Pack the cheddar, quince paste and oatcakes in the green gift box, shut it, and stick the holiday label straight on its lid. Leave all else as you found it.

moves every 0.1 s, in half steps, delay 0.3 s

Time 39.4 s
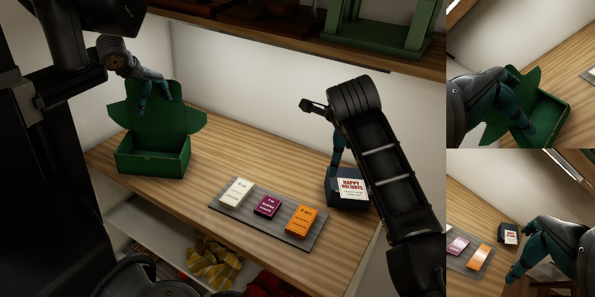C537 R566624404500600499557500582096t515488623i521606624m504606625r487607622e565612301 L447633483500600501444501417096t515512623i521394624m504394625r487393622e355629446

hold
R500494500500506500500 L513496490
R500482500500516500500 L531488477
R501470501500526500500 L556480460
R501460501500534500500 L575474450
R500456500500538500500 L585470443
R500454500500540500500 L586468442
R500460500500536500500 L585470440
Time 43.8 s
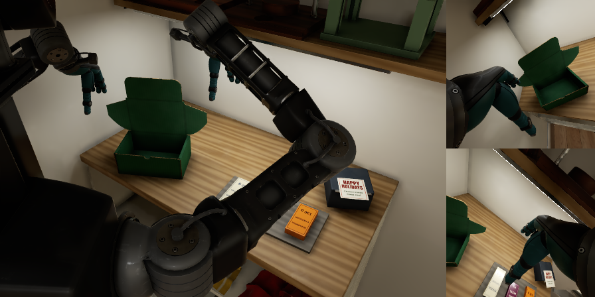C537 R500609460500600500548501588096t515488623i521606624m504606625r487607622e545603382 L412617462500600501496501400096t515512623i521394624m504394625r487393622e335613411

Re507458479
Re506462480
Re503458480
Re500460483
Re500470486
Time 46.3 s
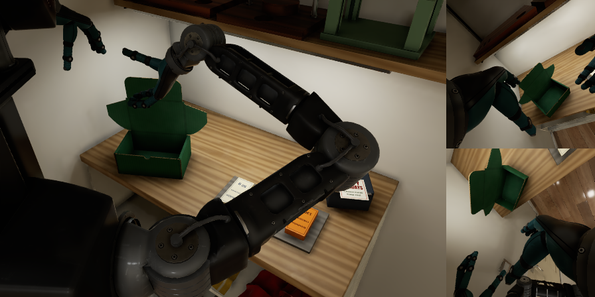C537 R444592445406499534498600496096t515488623i521606624m504606625r487607622e552598372 L411588462500600501456501410096t515512623i521394624m504394625r487393622e338600412

R475462509434534561500
R477468514434532561500
R485474518434530561500
R492480523431528561500
R496484527431526561500
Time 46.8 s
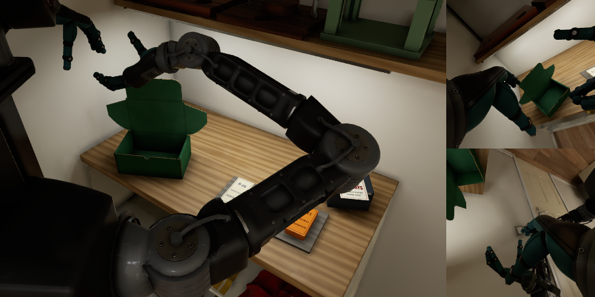C537 R439583447426482565445573458096t515488623i521606624m504606625r487607622e552599372 L412587462500600501456501410096t515512623i521394624m504394625r487393622e338599412

R496488530431526561500
R497488531431526561500
R499494533430526563500
R503502537430526563500
R506510540432526562500
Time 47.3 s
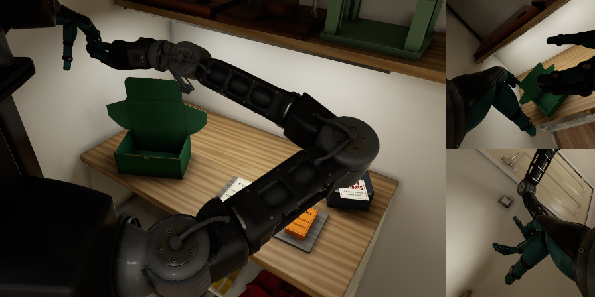C537 R437579456455500589411496455096t515488623i521606624m504606625r487607622e551595372 L411588462500600501456501410096t515512623i521394624m504394625r487393622e338600412

R509516542434526564500e482470507
R510520544434526564500
R510522544434526564500
R510530544437530564500
R510544544438532565500e477498528
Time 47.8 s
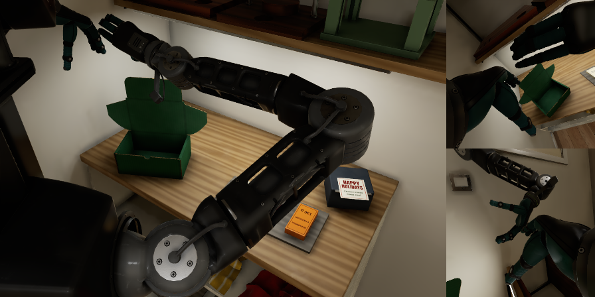C537 R439582465466534588427432499096t515488623i521606624m504606625r487607622e547581371 L411588462500600501456501410096t515512623i521394624m504394625r487393622e338600412

R511552542438536565500
R513556544438538565500
R513560541439538564500
R513566541442540561500e470512535
R513576535442546558500e466510537
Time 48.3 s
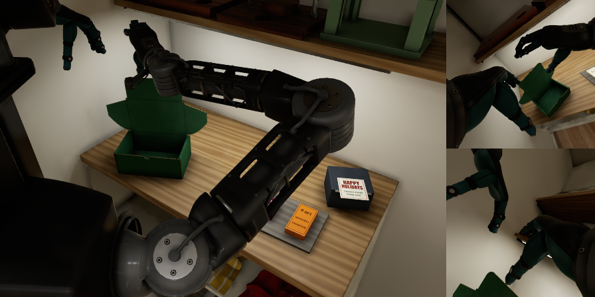C537 R442593476460559571482420557096t515488623i521606624m504606625r487607622e542580377 L411587462500600501456501410096t515512623i521394624m504394625r487393622e338600412

R513586530442552555500e462514541
R511592525444556554500e461520543
R510594521444556551500e458522543
R507598513444562545500e451522544
R506602500444568537500e441522545
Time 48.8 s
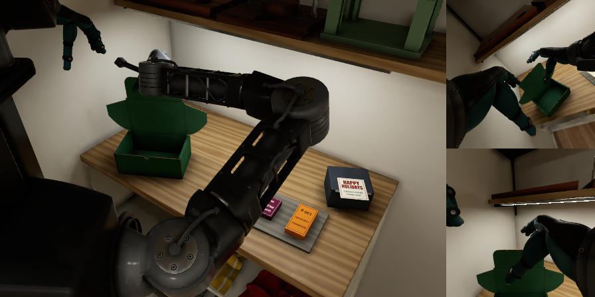C537 R445612484451567555545465582096t515488623i521606624m504606625r487607622e534584387 L411587462500600501456501410096t515512623i521394624m504394625r487393622e338600412

R501606490442570530500e435526546
R500604486444570526500e429530546
R497596477442574516500
R493588468442576504500
R486574460441574492500
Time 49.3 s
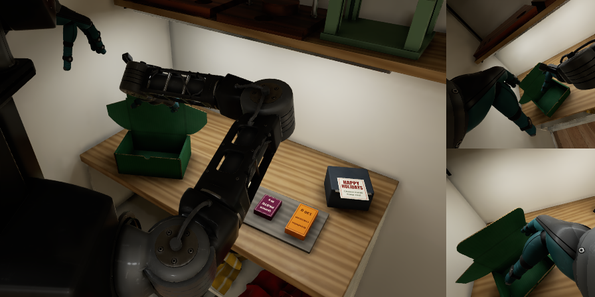C537 R446638485455576547587524544096t515488623i521606624m504606625r487607622e521590398 L411588462500600501456501410096t515512623i521394624m504394625r487393622e338600412

R481562459441568483500
R479544462445558479500
R481532468450550476500e364532509
R486530475463536480500e385526502
R493538487482520487500e436532496
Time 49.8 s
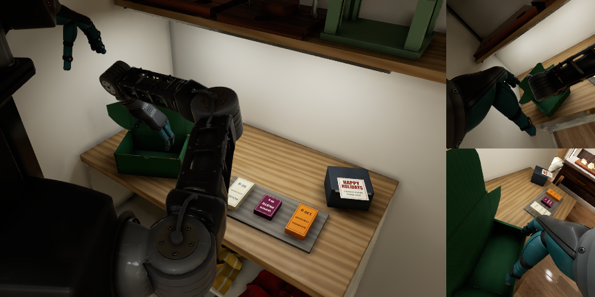C537 R445657476479594528593528476096t515488623i521606624m504606625r488607622e496599408 L411588462500600501456501410096t515512623i521394624m504394625r487393622e338600412

R500538497e479530499
R503524500
hold
hold
R501500501
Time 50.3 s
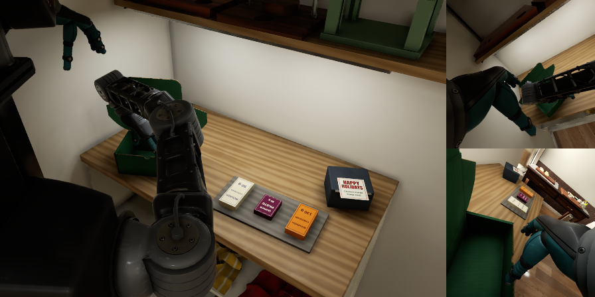C537 R443667470497600505584505447096t515488623i521606624m504606625r487607622e474608409 L412588462500600501456501410096t515512623i521394624m504394625r487393622e338600412

hold
R500502500
R501520499
R500542497500498500500
R500552497e506536500 Le501500501
R499546499500494500500e500534500
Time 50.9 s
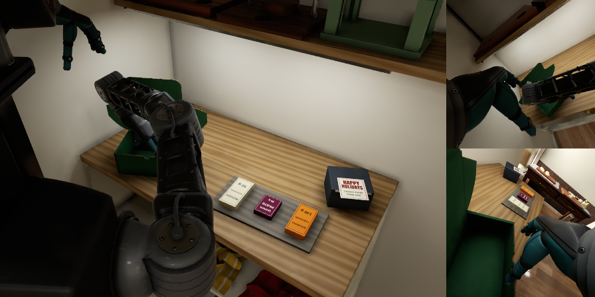C537 R443668470497600506585506447096t515488623i521606624m504606625r487607622e475608409 L411588462500600501456501410096t515512623i521394624m504394625r487393622e338600412

R501532501500488500500
R501518501501480501500
R507508499500472500500
R514502494500466500500e545478503
R521500493500462500500
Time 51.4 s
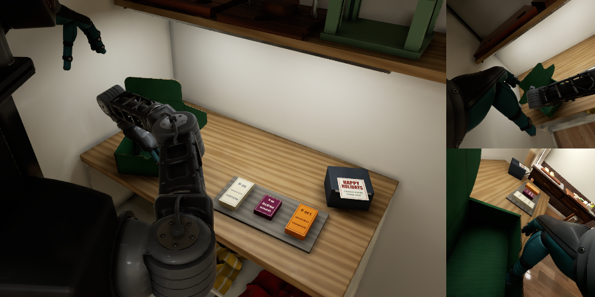C537 R443678470496600505587506451096t515488623i521606624m504606625r487607622e475615409 L411587462500600501456501410096t515512623i521394624m504394625r487393622e338600412

R528498491500462500500
R532498493500462500500
R532500493500462500500
R533500496500462500500
R531500500500462500500
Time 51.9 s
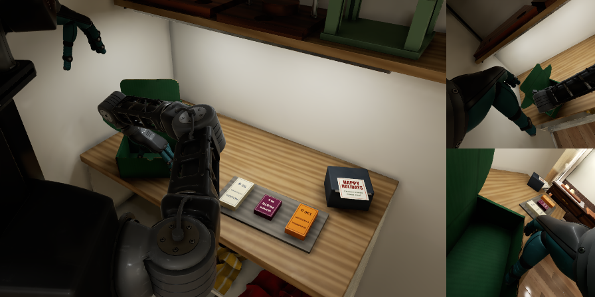C537 R448679468495600504598506481096t516488623i521606624m504606625r487607622e486611410 L411587462500600501456501410096t515512623i521394624m504394625r487393622e339600412

R533500504500462500500
R531500506500462500500e548480488
R533500507500462500500e545480489
R530500510500462500500
R530500513500462500500
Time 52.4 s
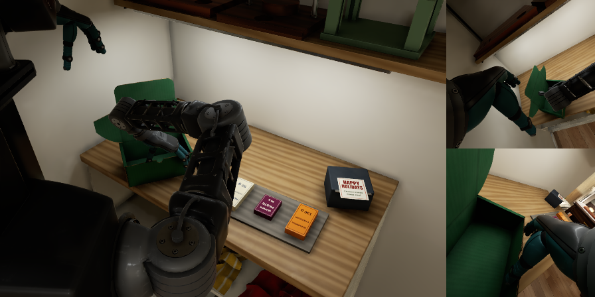C537 R456679468494600502599506515096t516488623i521606624m504606625r487607622e500607408 L411588462500600501456501410096t515512623i521394624m504394625r487393622e339600412

R527500515500462500500e542500486
R526500517500462500500
R523500520500462500500
R523500523500462500500
R521500524500462500500
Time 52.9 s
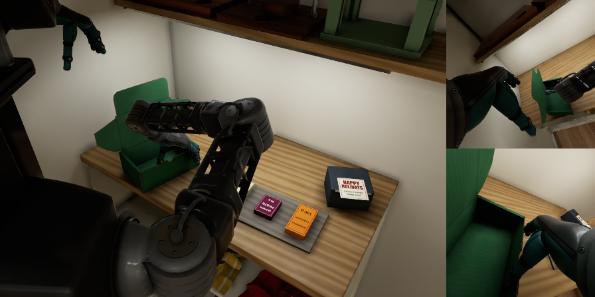C537 R463679471493600500588506547096t516488623i521606624m504606625r487607622e512604405 L411588462500600501456501410096t515512623i521394624m504394625r487393622e338600412

R517500525500462500500
R514500525500462500500
R511500528500462500500
R509500528501462501500e518498490
R507500530501462501500e513496493
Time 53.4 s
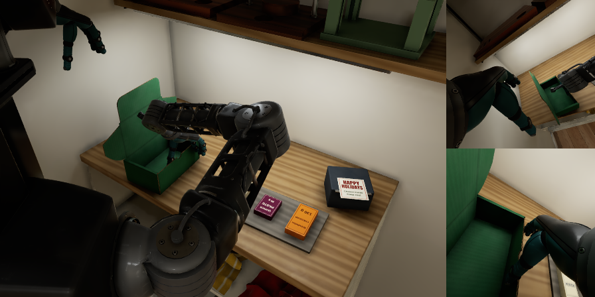C537 R468679477494600497567506574096t515488623i521606624m504606625r487607622e520604401 L411588462500600501456501410096t515512623i521394624m504394625r487393622e338600412

R504498530501462501500
R499500530500462500500
R496500530500462500500
R494500531500462500500
R493500530501462501500
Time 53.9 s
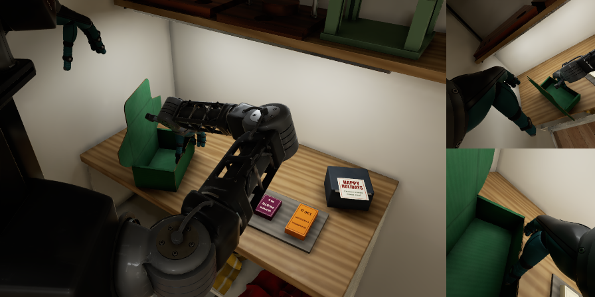C537 R470679483495600496542506591096t516488623i521606624m504606625r487607622e524604399 L411588462500600501456501410096t515512623i521394624m504394625r487393622e339600412

R489500528501462501500
R485500527500462500500
R480500526500462500500e483506509
R479500524501460501500 Le496496499
R477498523501460501500
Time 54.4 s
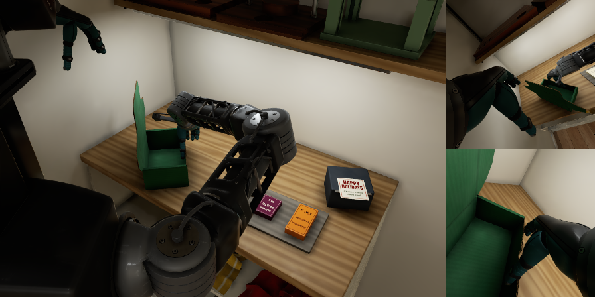C537 R468679492497600494506506600096t516488623i521606624m504606625r487607622e523607400 L411588462500600501456501410096t515512623i521394624m504394625r487393622e339600412

R476500521500462500500
R472504520500462500500
R470500516500462500500
R470500513500462500500
R469500511503462500500
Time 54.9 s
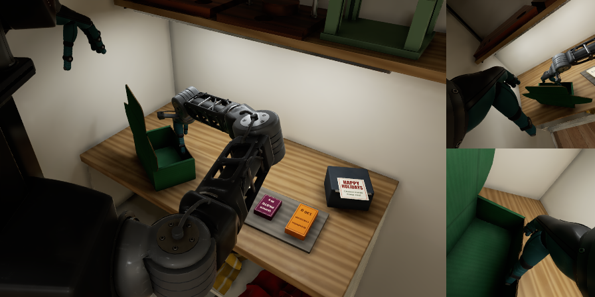C537 R463679498499600493472507596096t515487623i521606624m504606625r487607622e518609402 L411588462500600501456501410096t515512623i521394624m504394625r487393622e338599412

R475500509503468500500
R479500504500476500500
R490496501500494500500
R497492500500508500500
R503470500500514500500
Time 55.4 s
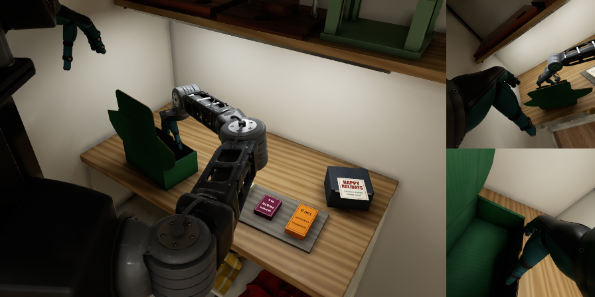C537 R455679500501600494444506583096t515488623i521606624m504606625r487607622e511616405 L411588462500600501456501410096t515512623i521394624m504394625r487393622e338599412

R500450500500512500500
R499442501500508500500 L500500500
R500450500
R501468499e501478499
hold
